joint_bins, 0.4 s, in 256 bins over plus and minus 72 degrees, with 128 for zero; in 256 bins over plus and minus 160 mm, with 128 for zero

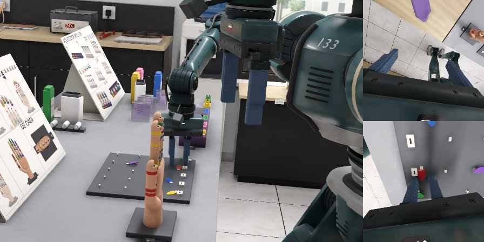R joints 94 69 -117 128 77 -71 -25, 329 -277 26, -1 0 -100, 100 -8 -1, 24. L joints -15 125 32 105 126 -93 31, 379 340 332, 0 0 -100, 0 -100 0, 110. Torso joints 363. Base. Camera 619 1072 512, -20 -94 -27, -98 19 7

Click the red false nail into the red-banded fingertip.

127 127 128 127 127 129 128 56 128 128 128 128 128 128 128 255 128 128 128 128
